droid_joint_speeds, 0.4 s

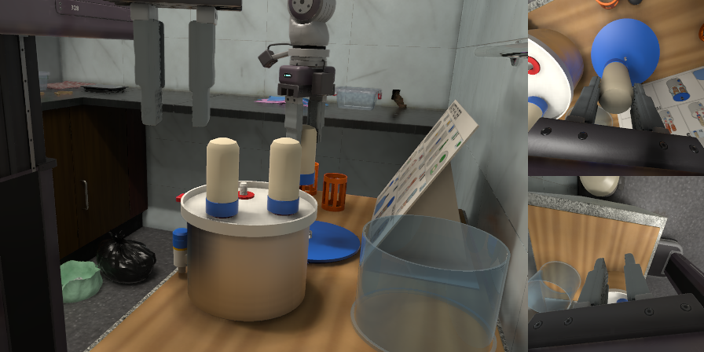R joints 26 37 23 80 0 39 -135, 470 -388 328, 0 -1 -100, -94 -33 0, 26. L joints -14 43 35 77 -1 25 -16, 469 92 225, 0 1 -100, 50 86 1, 43. Torso joints 932. Base. Camera 636 -704 375, -28 92 -27, 95 30 4

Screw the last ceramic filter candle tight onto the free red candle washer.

[0.00, 0.00, 0.00, 0.00, 0.00, 0.00, 0.00, 0.73, -0.51, -0.29, -0.02, 0.19, -0.02, 0.12, 1.45, 0.60, 0.000, 0.000, 0.000, 0.000]
